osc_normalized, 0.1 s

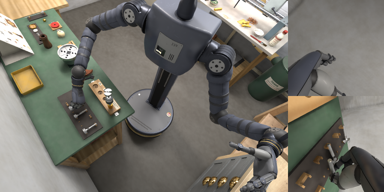R 527 -319 50, 58 -30 -76, 33 94 -13, 0, tips 15 35 124, 17 55 126, 7 44 67, -10 40 60, -21 40 54. L 443 418 512, 53 -84 4, -82 -53 -23, 96, tips 15 12 123, 21 -106 124, 4 -106 125, -13 -107 122, -28 -104 102. Base. Camera 657 160 962, -44 -18 -88, -56 82 12

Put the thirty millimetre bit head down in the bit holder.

[-0.024, 0.008, 0.023, 0.069, 0.065, -0.047, 1.00, 0.000, 0.000, 0.000, 0.000, 0.000, 0.000, 0.000, 0.000, -0.006, 0.000, 0.000, 0.000, 0.000, 0.000, 0.000, 0.000, 0.000, 0.000, 0.000, 0.000, 0.000, -1.00, 0.000, 0.000, 0.000, 0.000, 0.000, 0.000, 0.000, 0.000, 0.000, 0.000, 0.000, 0.000, 0.000, 0.000, 0.000, 0.000, 0.000, 0.000]
